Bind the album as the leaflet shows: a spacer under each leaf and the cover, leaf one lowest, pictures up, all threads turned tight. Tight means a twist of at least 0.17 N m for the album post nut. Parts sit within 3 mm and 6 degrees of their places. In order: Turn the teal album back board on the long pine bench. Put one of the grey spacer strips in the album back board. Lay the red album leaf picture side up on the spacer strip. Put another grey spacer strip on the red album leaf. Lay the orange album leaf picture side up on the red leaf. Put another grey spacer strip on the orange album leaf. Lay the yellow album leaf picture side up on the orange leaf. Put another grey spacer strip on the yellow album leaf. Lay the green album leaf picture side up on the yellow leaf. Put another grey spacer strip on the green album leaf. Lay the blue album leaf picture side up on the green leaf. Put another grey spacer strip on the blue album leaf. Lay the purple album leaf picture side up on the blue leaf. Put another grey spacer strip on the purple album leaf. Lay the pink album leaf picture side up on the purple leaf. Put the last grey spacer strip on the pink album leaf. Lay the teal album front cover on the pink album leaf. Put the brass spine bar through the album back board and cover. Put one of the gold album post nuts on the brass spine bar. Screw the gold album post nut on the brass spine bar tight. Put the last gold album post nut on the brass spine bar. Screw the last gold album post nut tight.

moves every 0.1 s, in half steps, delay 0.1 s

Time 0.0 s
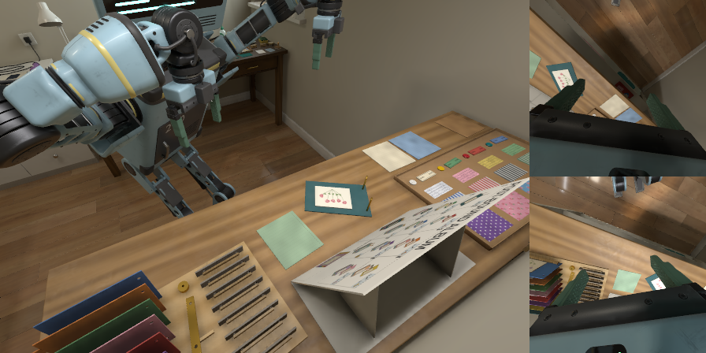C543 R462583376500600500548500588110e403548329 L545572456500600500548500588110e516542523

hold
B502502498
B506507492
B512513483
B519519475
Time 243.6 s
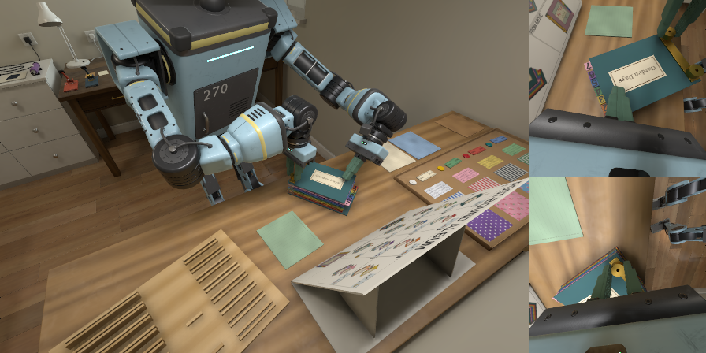C543 R520634390499600500445499584022e452588354 L559635387445572458454516588000e567611483

R506500500498538499500
R506500500500538498500
R506500499500542498500
R506500499500568498500e499508504 L498508500
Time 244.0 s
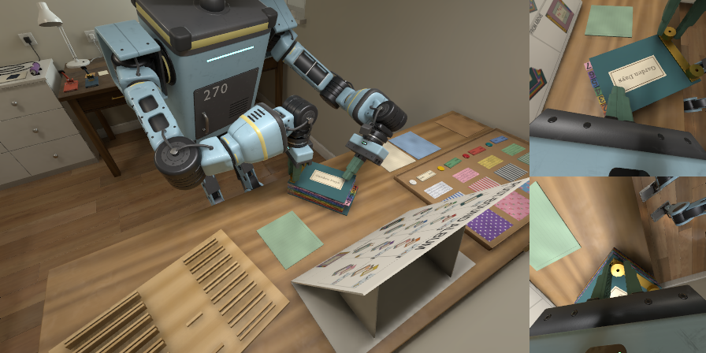C543 R520634390499600500473500596022e452590355 L559635387445572458454516587000e567611483

R506500499498592499500
R506500499498578499500
R506500499497552497500
R506500499497540497500
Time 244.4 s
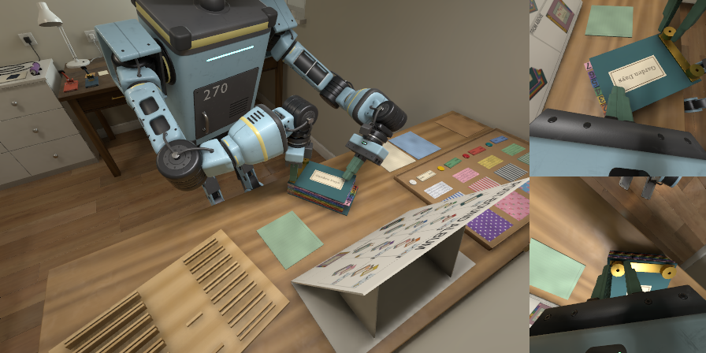C543 R520634390499600500527500596022e452593356 L559635387445572458454517587000e567611483

R506500499500538498500
R506500499500538498500
R505500497498542499500
R505500497498568499500
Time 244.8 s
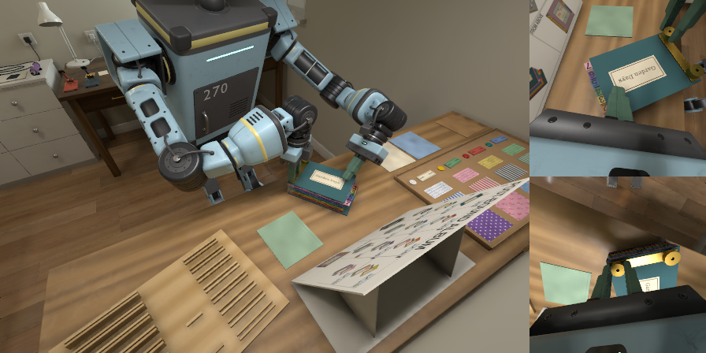C543 R520634390499600500555500583022e452595357 L559635387445572458454517587000e567611483

R505500497498596499500e501518510
R505500497498610499500
R505500497498614499500
R503500497498614499500
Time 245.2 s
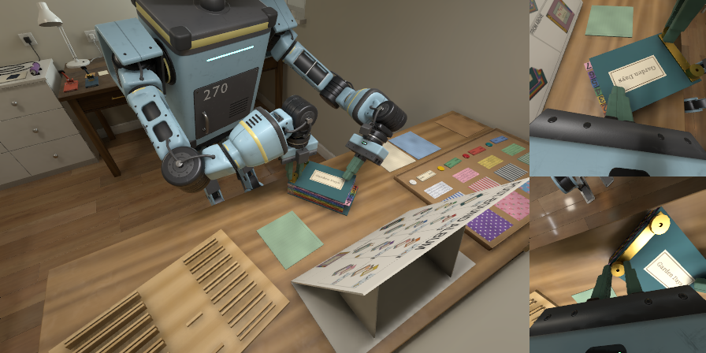C543 R520634390499600501598500520022e452601361 L559635387445572458454517587000e567611483

R503500497498612499500
R503500497498612499500e504526522
R503500497498606499500
R501500498498566500500
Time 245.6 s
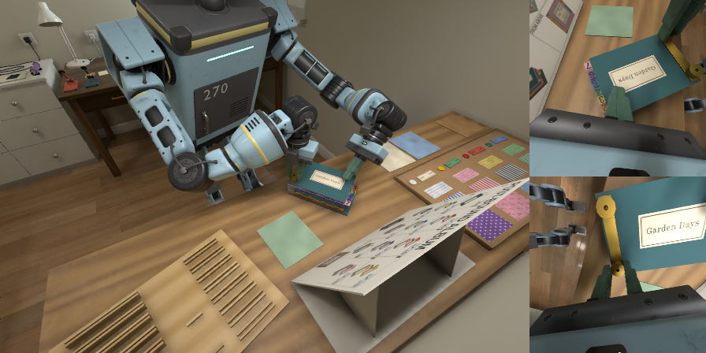C543 R520634390500600500580500440022e452607366 L559635387445572458454517587000e567611483

L499508502
hold
hold
R502500500500452500510e497446457
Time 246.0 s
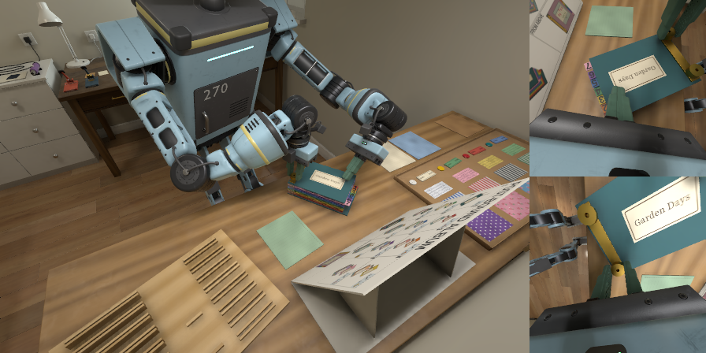C543 R520634390500600500574501433022e453608366 L559635387445572457454517587000e567611483

R502500500500404500509e498394426
R499500496500388500500e498404443
R498500499502386501500
R498500500502386501500e500468485
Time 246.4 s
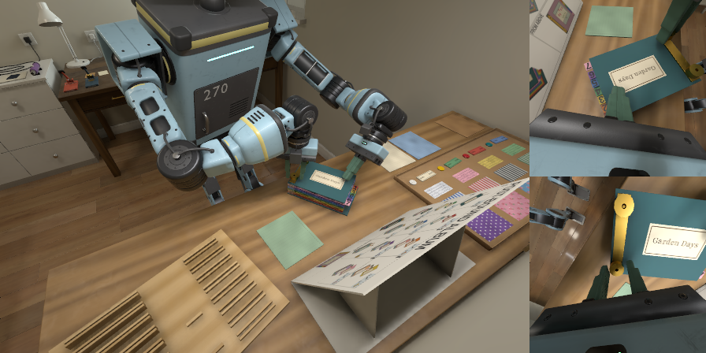C543 R521634390500600500600500505031e452591355 L559635387445572457454517587000e567611483

R500500500500386500500 L499506502
R501500498500386500500
R500500500502386501500
R500500500502386501500e500478494
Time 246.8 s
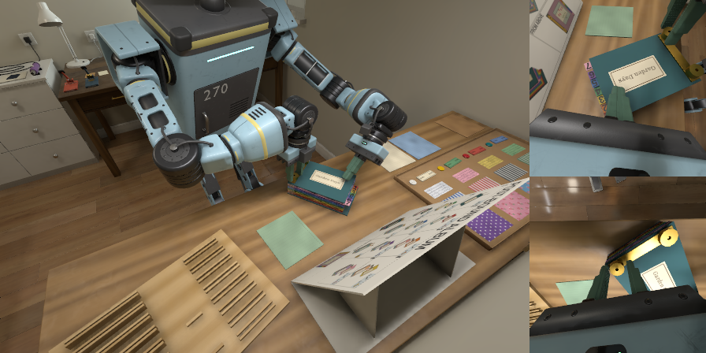C543 R521634390500600500561500580031e452586353 L559635387445572458454517587000e567611483

R500502500500388500500
R500500498500388500500
R500502500502386501500
R500500500502386500500e503480495 L498508500
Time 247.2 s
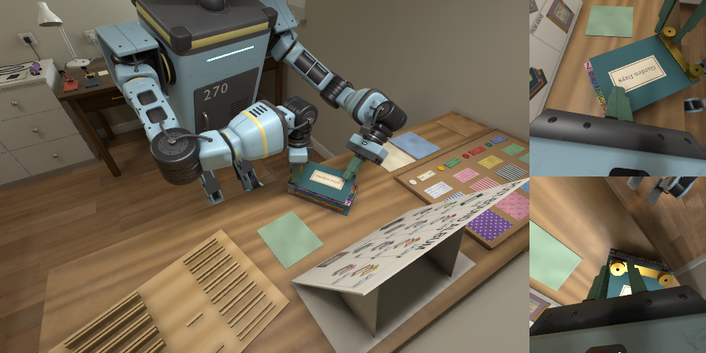C543 R520635390500600500479500598031e453582352 L559635387445572458454517587000e567611483

R500500502500386500500
R500500500500386500500
R502500500502388500500 L499506502
R500502498500388500500e501482498
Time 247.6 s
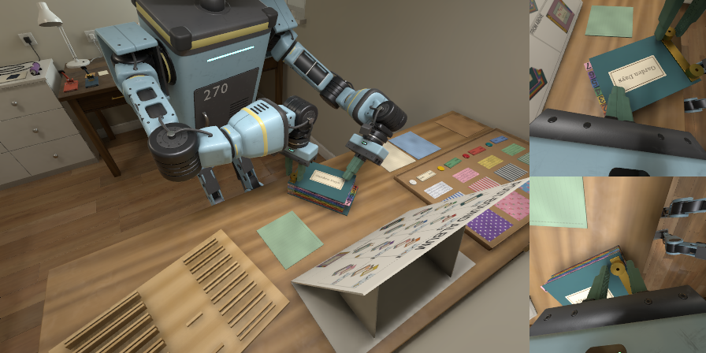C543 R521635390500600500412500547031e453579352 L559635387445572458454517587000e567611483

R500500500500386500500
R500500500500386502500
R500502500500386502500
R502500500502386500500e501486498 L498508500
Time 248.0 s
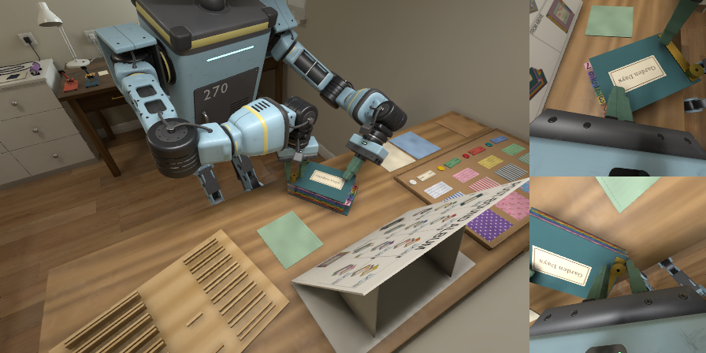C543 R521635390500600500407499463031e453576351 L559635387445572458454517587000e567611483

R500500500502386500500
R500500500500388500500
R500502500500388500500e502488500 L499506502
R500502500502386500500
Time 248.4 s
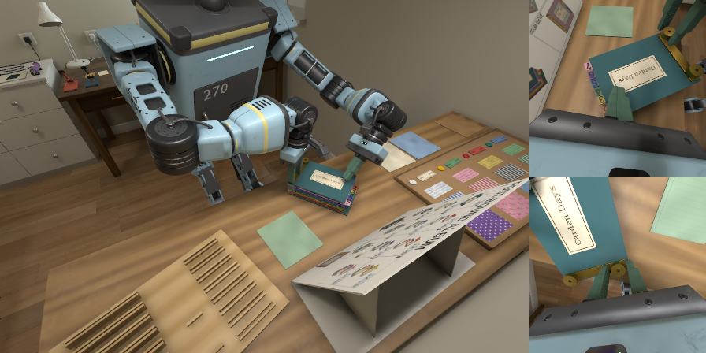C543 R521635390500600500468500405031e454573351 L559635387445572458454517587000e567611483

R500500500502394500500
R500500500500434500500
R500500500500486500469
R500500500500544500500
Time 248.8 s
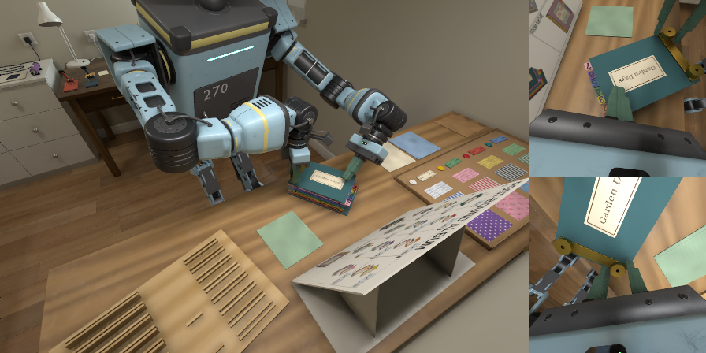C543 R521635390500600500516500401026e454572351 L559635387445572458454517587000e567611483

R500500500500590500500e500502500
R500500500498612500500
R500500500498616500500
R500500500500618500500
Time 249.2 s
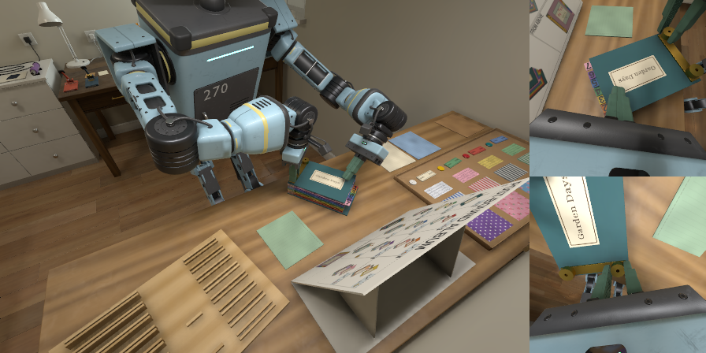C543 R520635390500600500442500418022e453574351 L559635387445572458454517587000e567611483

R500500500500618500500e500510502
R502500500498618500500
R502500501498616500500
R502500501498616500500
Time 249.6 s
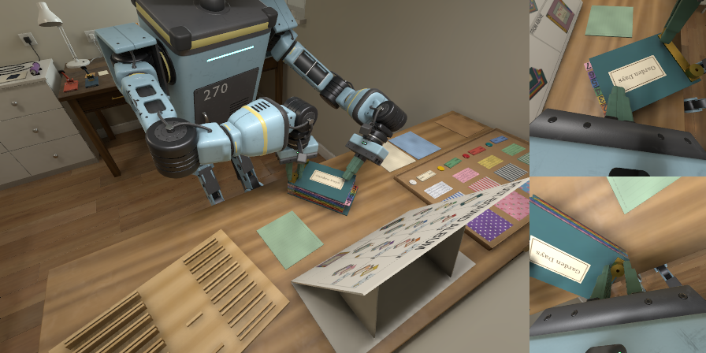C543 R520635389500600500400500494022e453577351 L559635387445572458454517587000e567611483

R502500501498618500500e500510502
R502500501498618499500
R502500501500618498500
R504500501500618498500
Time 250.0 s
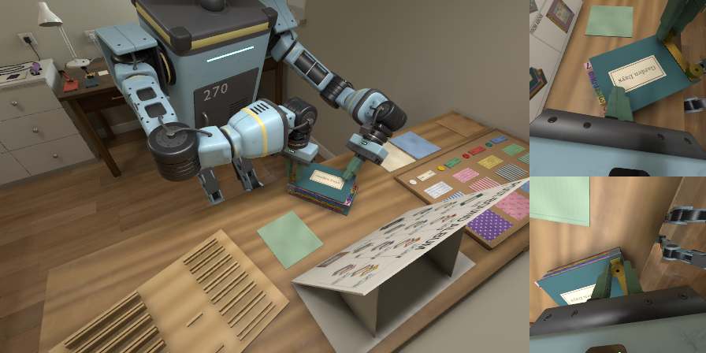C543 R520635390500600500433500574022e453580352 L559635387445572458454517587000e567611483

R504502501498618499500e499514504
R504502501498618499500
R504502499498618499500
R504502499498616499500 L498508500
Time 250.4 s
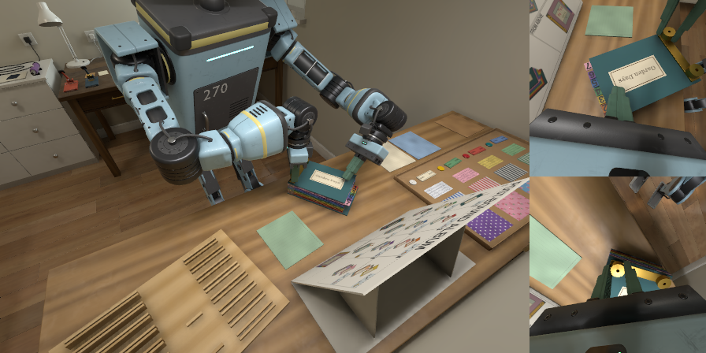C543 R520635390499600500516500599022e452584353 L559635387445572458454517587000e567611483

R504502499498616499500e499516504
R504500499498618499500
R504502499498618499500
R504502499498618499500
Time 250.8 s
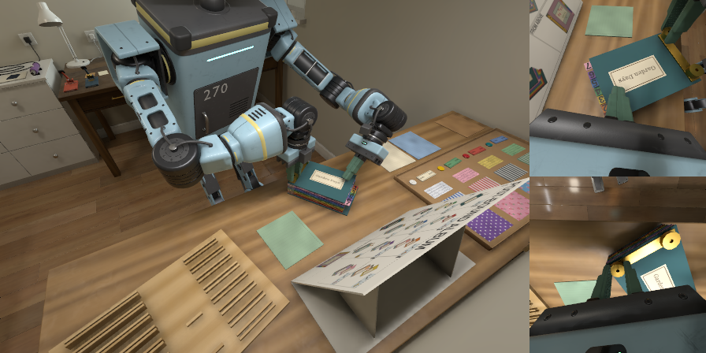C543 R520635390500600500587500549022e452588354 L559635387445572458454517587000e567611483

R504502499498618499500e500520508
R503502497498618499500
R503502497498618500500 L498506500
R501502498498618500500
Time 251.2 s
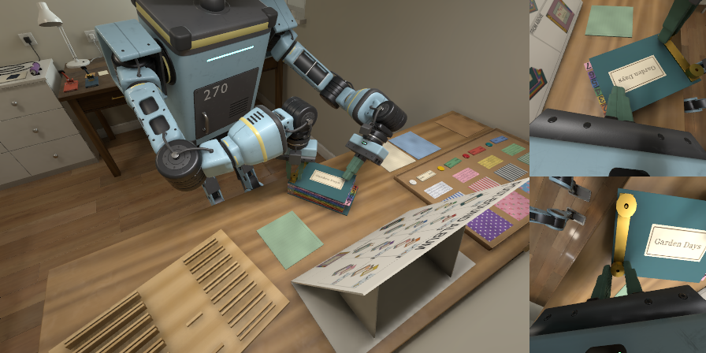C543 R520635390500600500593500462022e452594356 L559635387445572458454517587000e567611483

R501502498498612499500
R501502498498572500500
R501500498498526500500
hold
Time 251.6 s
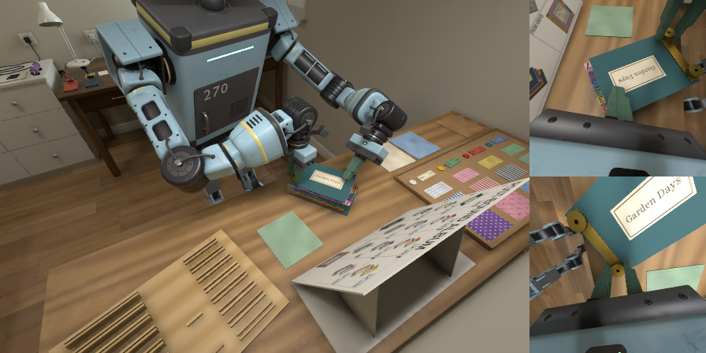C543 R520635390500600500559501420022e452598359 L559635387445572458454517587000e567611483

hold
R502500500500452500510
R502500500500406500509 L498508500
R500502500500390500500e501464481
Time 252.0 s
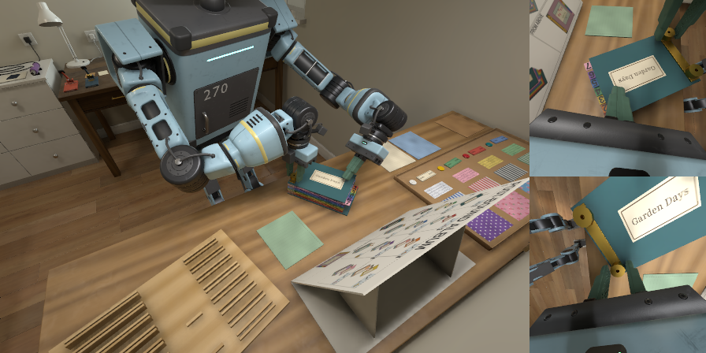C543 R521635390500600500583500445031e452596358 L559635387445572458454517587000e567611483

R500502498500390500500e500452477
R500500498500390500500
R500498500502388500500e501472489 L498506500
R500500500502388501500
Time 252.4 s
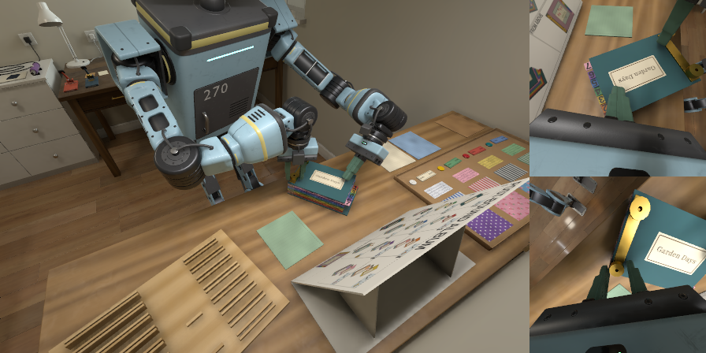C543 R521635390500600500597500526031e452588354 L559635387445572458454517587000e567611483

R500500498500390502500
R500500500500390500500e503478495
R500500500502390500500
R502498500502390501500
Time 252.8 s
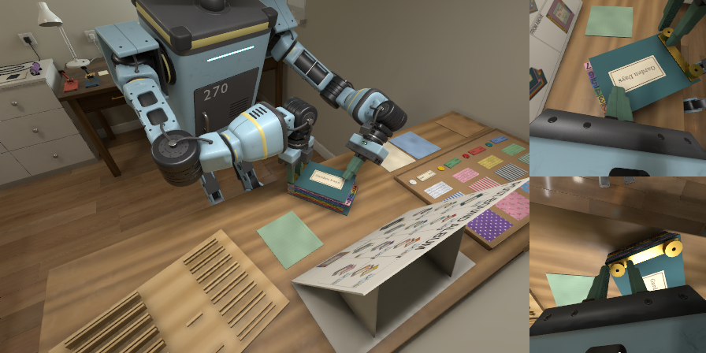C543 R521635390500600500545500589031e452583353 L559635387445572458454517587000e567611483

R500502500500388502500
R500500500500388500500e503480495
R500500500500390500500
R502498500502390500500 L498506500
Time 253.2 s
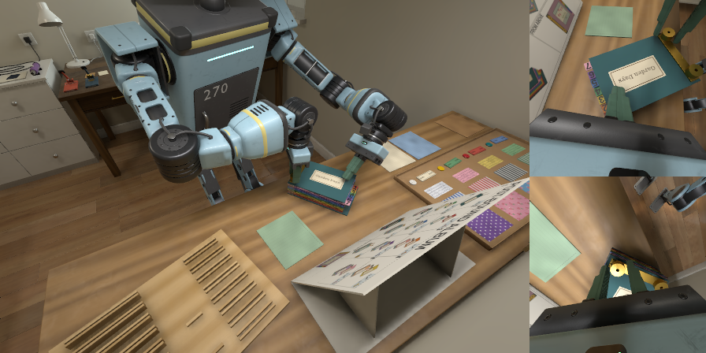C543 R521635390500600499462501593031e453580352 L559635387445572458454517587000e567611483

R500500500502390501500
R500500498500390500500e501482498
R500500500500388500500
R500500500500388500500
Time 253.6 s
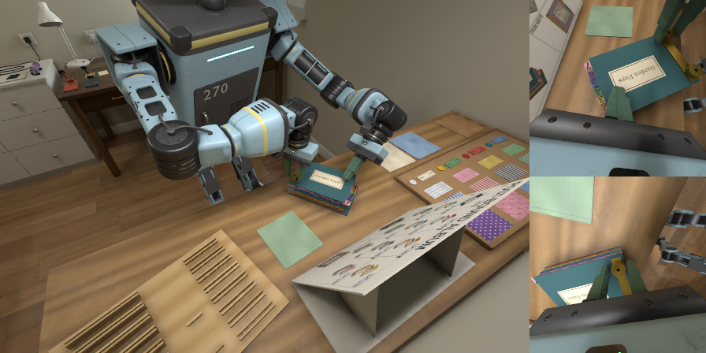C543 R521635390500600500406500533031e453576351 L559635387445572458454516587000e567610483

R500502500502390501500
R500500500502390501500e503484497
R502500500500390500500
R500498500500390500500
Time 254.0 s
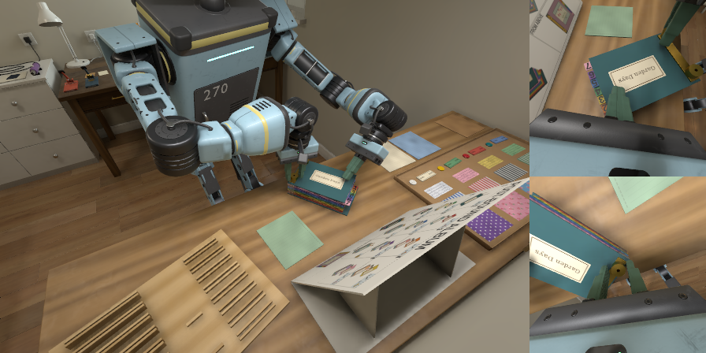C543 R521635390499600500413499452031e454574351 L559635387445572458454516587000e567611483

R500498500502388500500
R500500500502388500500e500486498
R500502500500390500500
R500500500500390500500
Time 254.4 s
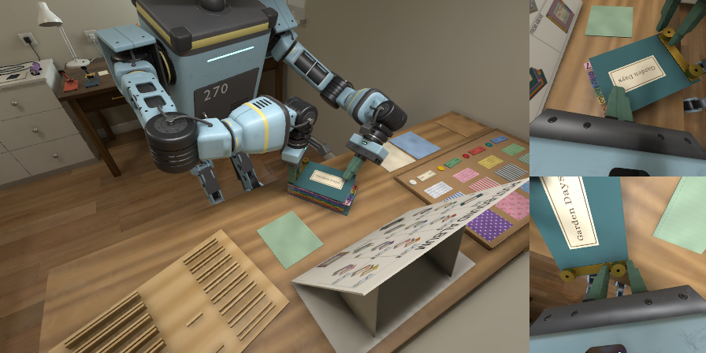C543 R520635390500600499479499402031e454571351 L559635387445572458454516587000e567611483

R502500500502396500500 L500508500
R501500498502436500500
R500500498500486500469
R500500500500544500500e502496501 L498506500
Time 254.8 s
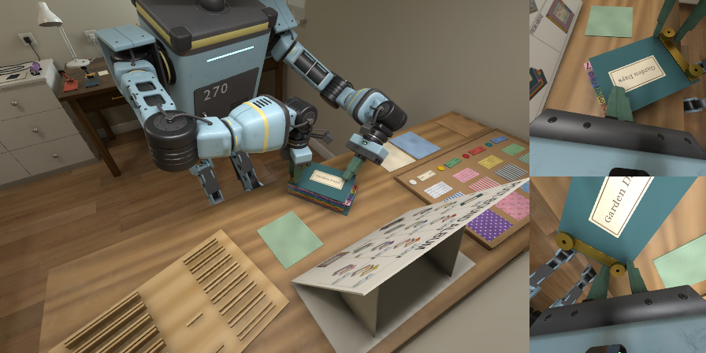C543 R520635390500600500526500403029e454571351 L559635387445572458454516587000e567611483

R500500500500590500500
R502500500500610500500
R502500500498612500500
R502500500498612500500
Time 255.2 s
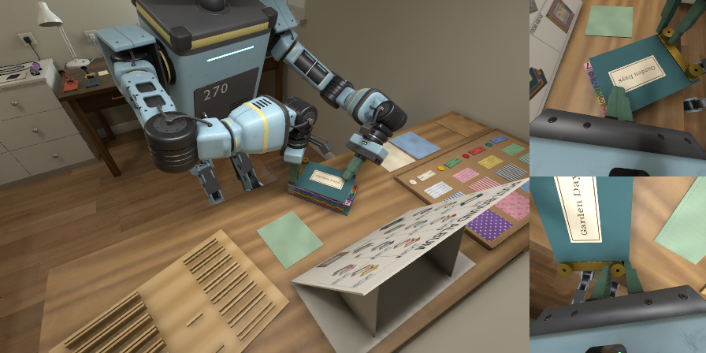C543 R520635390500600500452500412024e454573351 L559635387445572458454516587000e567611483

R502502500498612500500e500506500
R502502500498614500500
R502502500498616499500
R502502500498616499500
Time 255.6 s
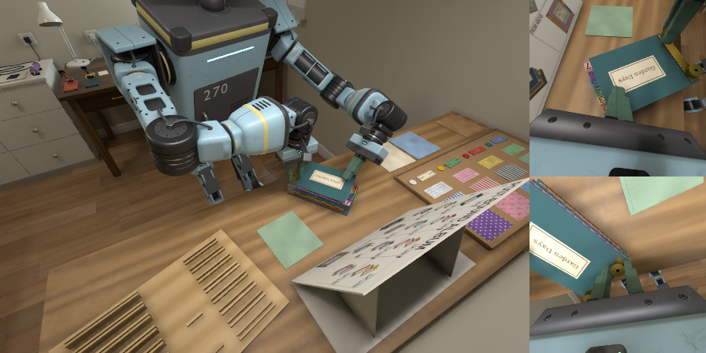C543 R520635390500600500402500480024e453575351 L559635387445572458454516587000e567611483

R502500501500618500500e499510502
R502502501500618500500
R502502501500618500500
R502502501500618498500 L498508500
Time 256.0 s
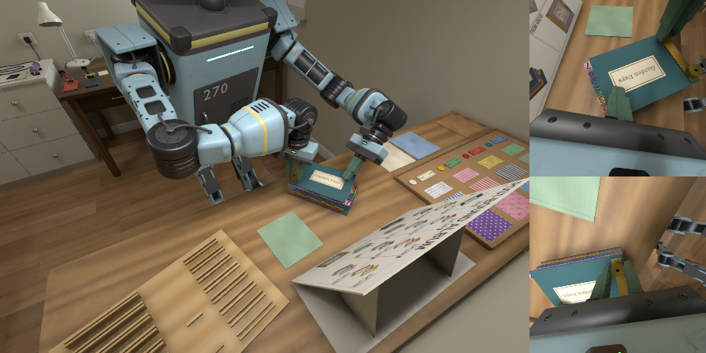C543 R520635390500600500423500564024e453578351 L559635387445572458454516587000e567611483

R502502501498616499500e500512502
R504502499498616500500
R504502499500618500500
R504502499500618498500
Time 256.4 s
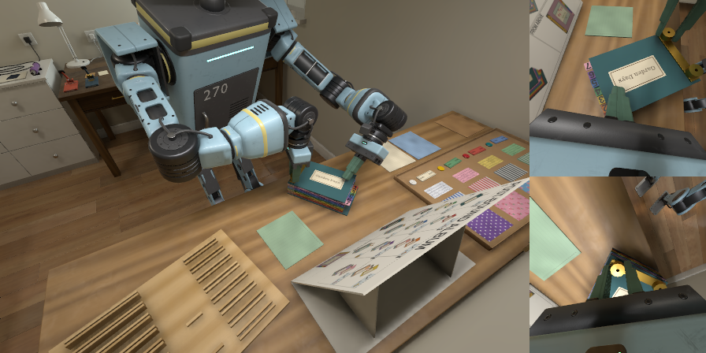C543 R520635390499600500502500600024e453581352 L559635387445572458454517587000e567611483

R504502499498618499500e497516505
R504502499498618499500
R504502499498618499500
R504502499498618499500
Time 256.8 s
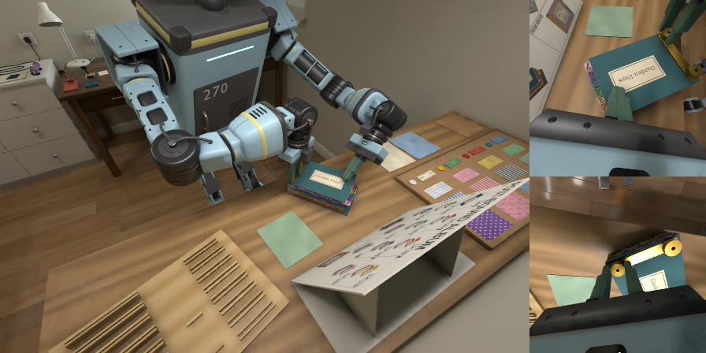C543 R520635390499600500579500561024e452586353 L559635387445572458454517587000e567611483

R504502499498616499500e500518506
R502502500498616499500
R502502500498618499500
R502502500500618500500e500524508
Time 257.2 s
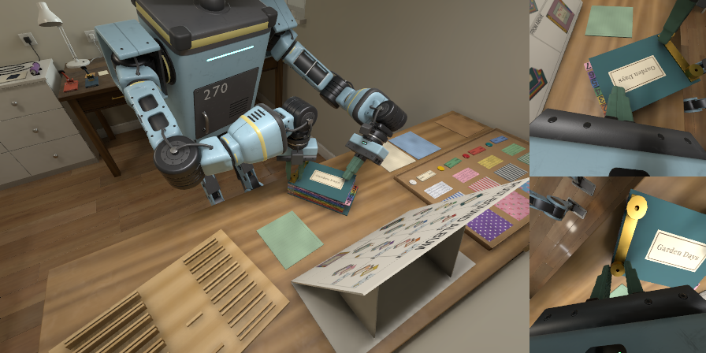C543 R520635390500600500597500476024e452590355 L559635387445572458454517587000e567611483

R502502500500616498500
R502502500500582498500 L500506500
R502502500500534500500
hold
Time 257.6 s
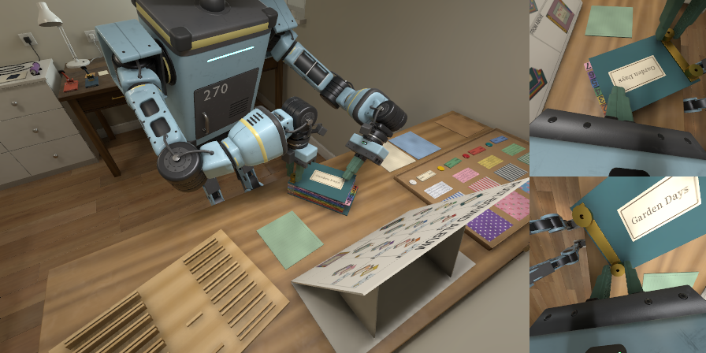C543 R520635390500600500567500426024e452594357 L559635387445572458454516587000e567611483

hold
R502502500500454500510
R502502500500408500507e502476491
R502502500500390500500
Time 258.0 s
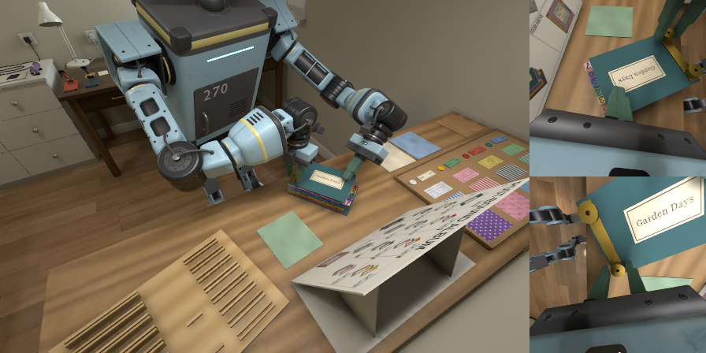C543 R521635390500600500588500453031e452592356 L559635387445572458454516587000e567611483

R500500498500390502500
R498500499502390501500
R500500500502390500500e499476490 L500508500
R502500500500392500500
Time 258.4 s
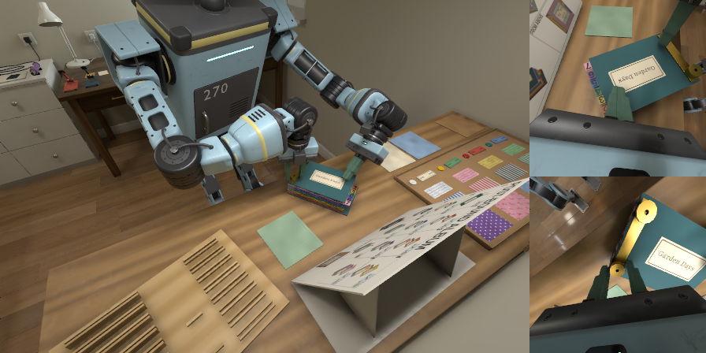C543 R520635390500600500594500534031e452587354 L559635387445572458454516587000e567611483

R500500500500392502500
R500500500502390501500
R502500500502390500500e500478494 L498506500
R501500498500390500500
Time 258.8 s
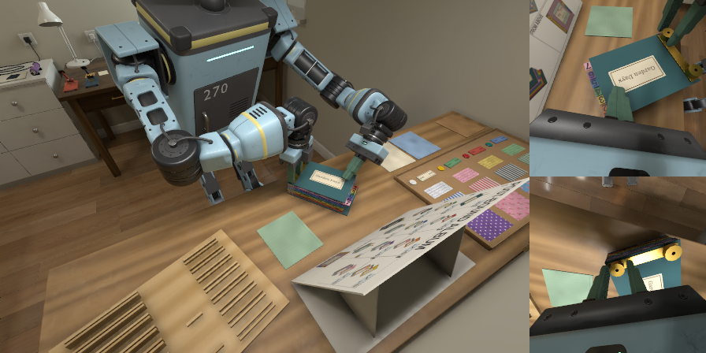C543 R521635390500600500538500593031e452583353 L559635387445572458454516587000e567611483

R500498500500390500500
R498500500500392502500
R500500500500392502500e503482497
R502500500502390500500
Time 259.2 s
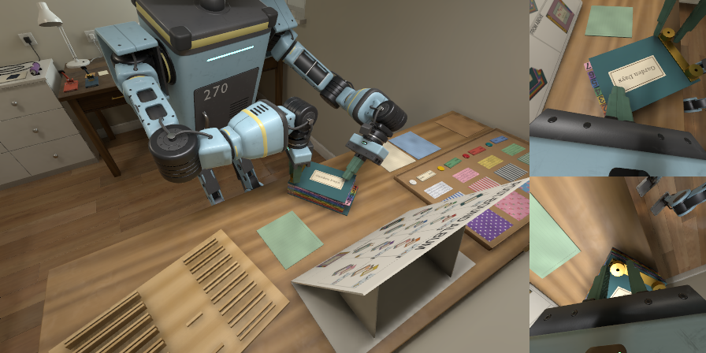C543 R521635390500600500457500590031e453579352 L559635387445572458454516587000e567611483

R500500500502390500500
R500500500500390500500
R500500500500390500500e503482497
R500500500500392502500
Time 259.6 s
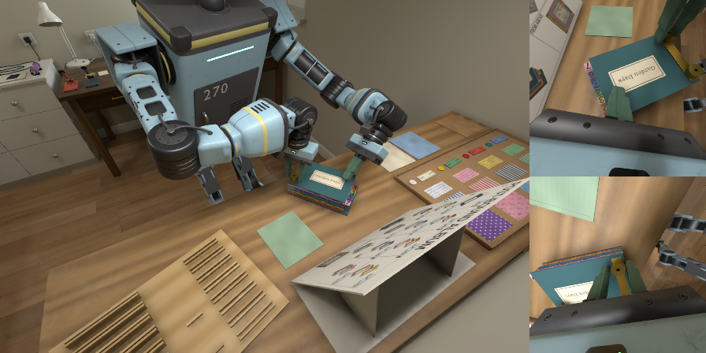C543 R521635390500600500404500528031e453576351 L559635387445572458454516587000e567611483

R500500498500392502500
R502500500502390500500
R500500500502390500500e500486498
R500500500500390500500
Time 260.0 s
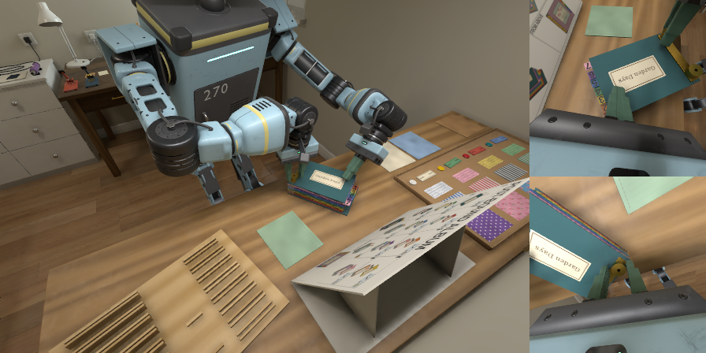C543 R521635390500600500415500448031e454574351 L559635387445572458454516587000e567611483

R500500500500390500500
R500500500502390501500 L500508500
R500500498502392500500e502486500
R500500500500392500500
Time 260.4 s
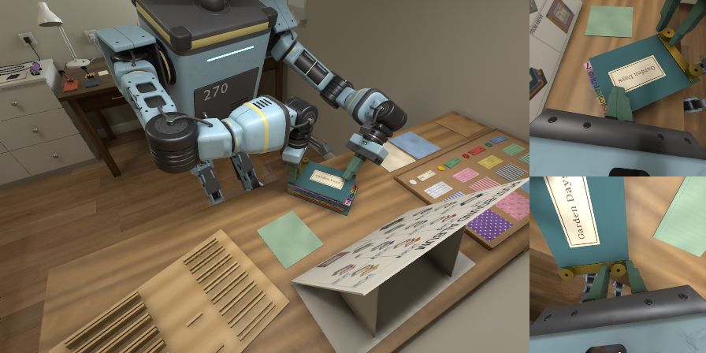C543 R520635390500600500482500402031e454571351 L559635387445572458454516587000e567611483

R502500500500398500500
R502502500500436500500
R500500498500486500469
R500500498500544500500 L500506500
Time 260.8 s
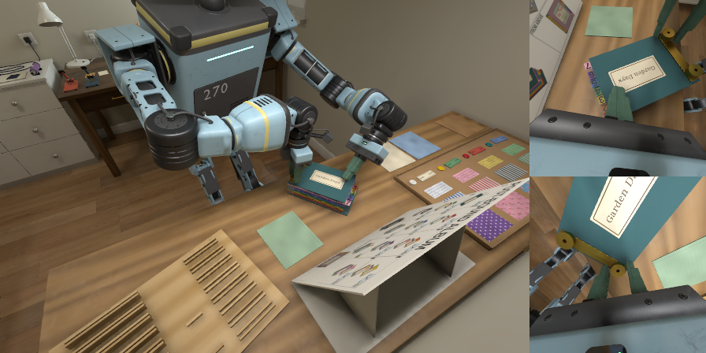C543 R521635390500600499529499404026e454570351 L559635387445572458454516587000e567611483

R500500500500590500500e500504500
R500500500500610500500
R500500500500612500500
R500500500500612500500
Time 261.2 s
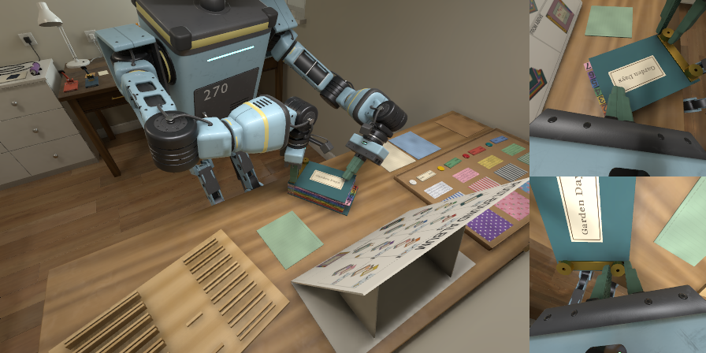C543 R520635390500600500455500411024e454572351 L559635387445572458454516588000e567611483

R500500500498612500500e500506500
R500500502498614500500
R500500502498616500500
R502500501500616500500
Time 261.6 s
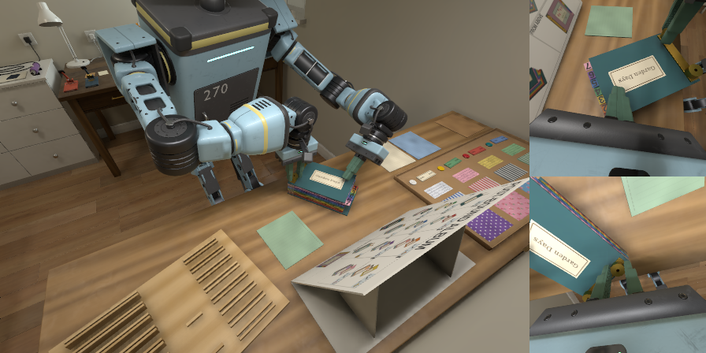C543 R520635389500600500403500477024e453575351 L559635387445572458454516588000e567611483

R502500501500616500500e499508502
R502500501500618500500
R502502501500618498500
R502502501498618499500
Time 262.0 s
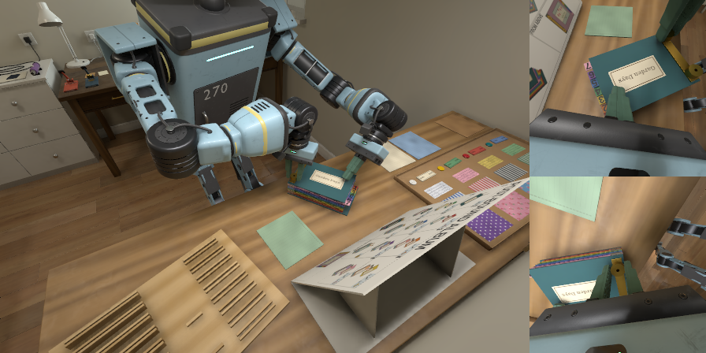C543 R520635390500600500421500562024e453577351 L559635387445572458454516588000e567610483

R502502501498618500500e500512502 L498508500
R504502501500616498500
R504502501500616498500
R504502499500618498500
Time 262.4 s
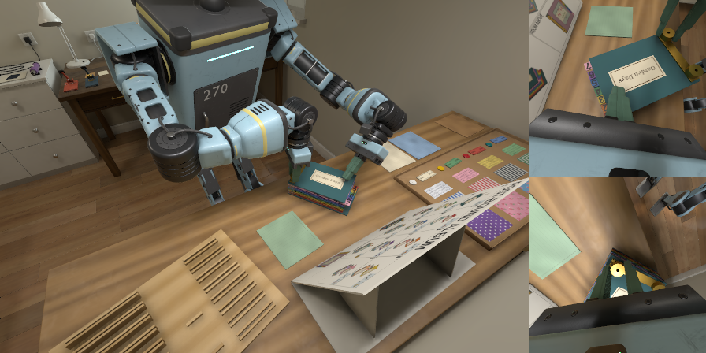C543 R520635390499600500499500600024e453581352 L559635387445572458454517587000e567611483

R504502499498618499500e499516504 L498506500
R504502499498618499500
R504502499498618499500
R504502499498618500500e500518506 L498508500
